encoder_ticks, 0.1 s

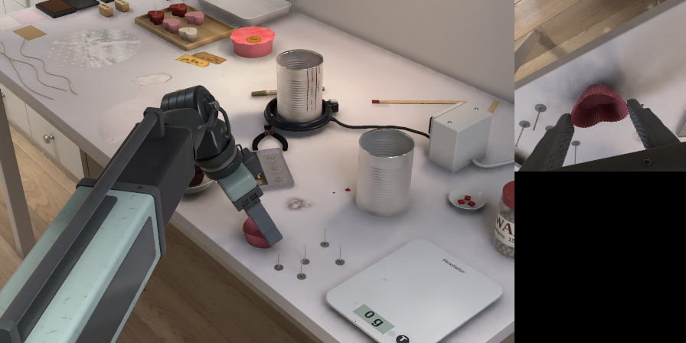R joints -82 128 -21 -75 55, 230 696 785, 37 21 -90, -50 87 0, 69. Torso joints 516. Camera 345 -319 1561, -10 83 -55, 99 10 -2
1109,128,1813,1194,2675,69,516

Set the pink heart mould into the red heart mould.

1109,128,1813,1193,2675,59,520
